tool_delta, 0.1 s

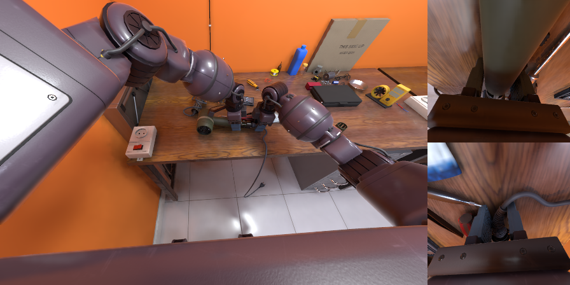R 206 496 438, -8 100 -1, 4 -1 -100, 26. L 104 492 445, 21 98 -3, 14 0 99, 41. Camera 511, 0 82 57, 100 0 0

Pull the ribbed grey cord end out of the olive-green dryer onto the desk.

R505496501500501489474 L503497499502500508488
